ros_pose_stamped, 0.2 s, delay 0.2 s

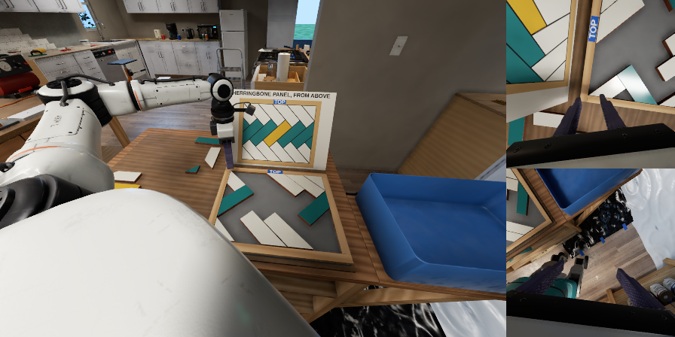R 300 -223 308, 0 0 -100, 0 -100 0, 128. L 410 476 87, 1 -1 -100, -55 -84 0, 44. Base. Head 46 42. Camera 128 60 494, 52 53 -67, 72 -70 0
right_pose: {position: {x: 0.2999, y: -0.2225, z: 0.3083}, orientation: {x: -1.000, y: 0.000, z: 0.000, w: 0.001}}
right_gripper: {position: 0.1280}
left_pose: {position: {x: 0.4096, y: 0.4765, z: 0.0867}, orientation: {x: 0.958, y: -0.287, z: 0.004, w: 0.002}}
left_gripper: {position: 0.0442}
base: {forward: 0.0000, left: 0.0000, turn_left: 0.000}
head: {pan: 0.800, tilt: 0.733}

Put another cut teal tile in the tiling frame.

right_pose: {position: {x: 0.2998, y: -0.2227, z: 0.3083}, orientation: {x: -1.000, y: 0.000, z: 0.000, w: 0.000}}
left_pose: {position: {x: 0.3427, y: 0.5628, z: 0.0691}, orientation: {x: 0.993, y: -0.114, z: 0.000, w: -0.001}}
